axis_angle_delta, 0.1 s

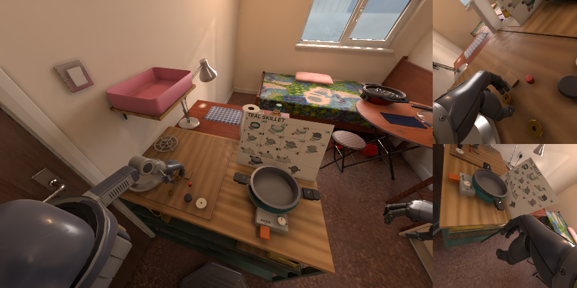R 415 -476 179, 0 0 -100, 65 76 0, 34, tips 15 22 124, 24 71 125, 6 71 125, -10 40 66, -21 39 60. L 451 341 32, 0 0 -100, -94 33 0, 36, tips 15 -20 124, 24 -70 125, 6 -70 125, -10 -40 66, -21 -39 59. Base. Camera 111 24 674, 69 21 -69, 30 -96 0

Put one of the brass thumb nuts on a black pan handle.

right position: 0.0 0.0 0.0; thumb: 0.0 -0.1 0.0; index: 0.0 0.0 0.0; middle: 0.0 0.0 0.0; ring: 0.0 0.0 0.0; little: 0.0 0.0 0.0
left position: 0.1 0.1 -0.1; gripper: 2.7; thumb: 0.0 -0.5 0.0; index: 0.0 0.5 0.0; middle: 0.0 0.5 0.0; ring: 0.0 0.0 -0.1; little: 0.0 0.0 0.0
